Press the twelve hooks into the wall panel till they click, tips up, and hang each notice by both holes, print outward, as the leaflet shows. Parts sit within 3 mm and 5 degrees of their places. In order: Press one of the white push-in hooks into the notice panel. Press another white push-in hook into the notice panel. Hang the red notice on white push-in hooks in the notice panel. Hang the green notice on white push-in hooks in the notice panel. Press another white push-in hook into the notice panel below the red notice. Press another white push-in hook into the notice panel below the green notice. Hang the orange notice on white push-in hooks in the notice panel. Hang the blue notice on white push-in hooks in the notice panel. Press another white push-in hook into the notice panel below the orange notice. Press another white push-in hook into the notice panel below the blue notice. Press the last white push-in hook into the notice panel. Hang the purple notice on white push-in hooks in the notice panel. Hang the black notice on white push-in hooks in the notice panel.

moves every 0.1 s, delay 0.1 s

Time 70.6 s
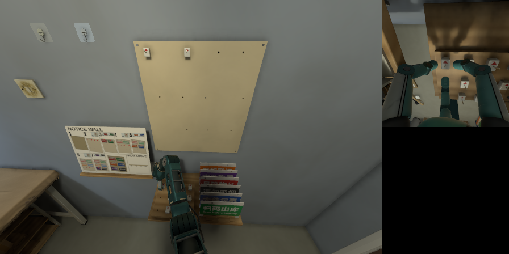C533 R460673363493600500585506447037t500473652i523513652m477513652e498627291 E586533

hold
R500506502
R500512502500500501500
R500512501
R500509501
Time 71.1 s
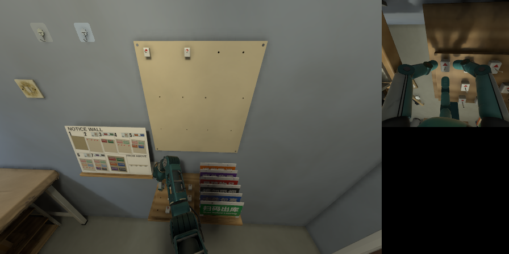C533 R460676364493600500584506447037t500473652i523513652m477513652e498627291 E586533

R500506500
hold
hold
R500500500t500502500i498499500m501499500
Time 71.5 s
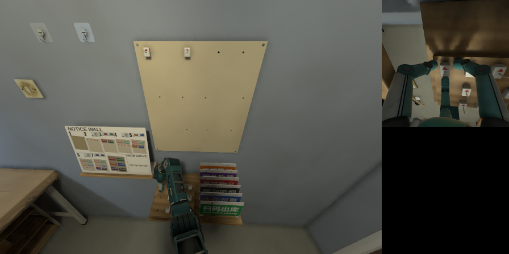C533 R460679364493600500584507447037t500473652i523513652m477513652e498627291 E586533

Rt500504500i496498500m503498500
hold
Rt500504500i496498500m503498500
Rt500504500i496498500m503498500
Rt500504500i496498500m504498500
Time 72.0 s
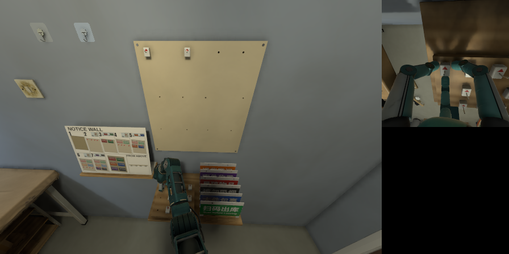C533 R460679364493600500584507447029t500477652i519511652m479512652e498627291 E586533

Rt500499500i498499500m499500500
Rt500511495i485492492m514492493
Rt500523487i472484480m528484481
Rt500525486i471483478m530483479
